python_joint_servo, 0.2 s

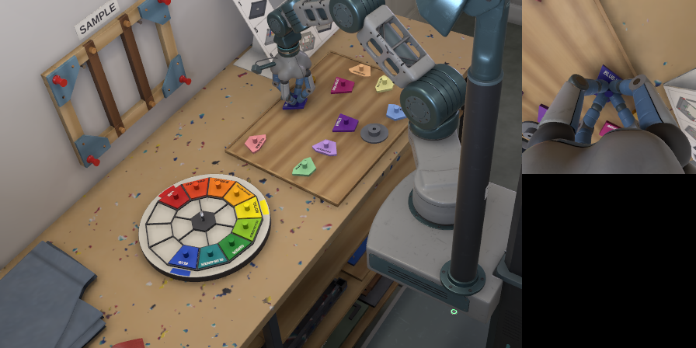R joints 53 -42 48 79 0 54 69, 622 -223 37, 0 0 -100, 17 -98 0, 9, tips 0 -14 156, 14 0 156, 0 15 156, -15 0 156. Torso joints 578. Base. Camera -376 1017 1388, 48 -50 -72, -80 -58 -13
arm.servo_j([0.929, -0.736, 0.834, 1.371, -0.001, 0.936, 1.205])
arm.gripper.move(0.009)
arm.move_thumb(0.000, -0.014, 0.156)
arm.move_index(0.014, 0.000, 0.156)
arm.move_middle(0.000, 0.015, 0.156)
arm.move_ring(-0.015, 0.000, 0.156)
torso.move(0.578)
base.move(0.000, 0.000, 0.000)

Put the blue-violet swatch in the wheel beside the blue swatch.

arm.servo_j([0.923, -0.730, 0.793, 1.371, -0.001, 0.977, 1.205])
arm.gripper.move(0.000)
arm.move_thumb(0.000, -0.009, 0.153)
arm.move_index(0.005, 0.000, 0.151)
arm.move_middle(0.000, 0.006, 0.151)
arm.move_ring(-0.006, 0.000, 0.151)
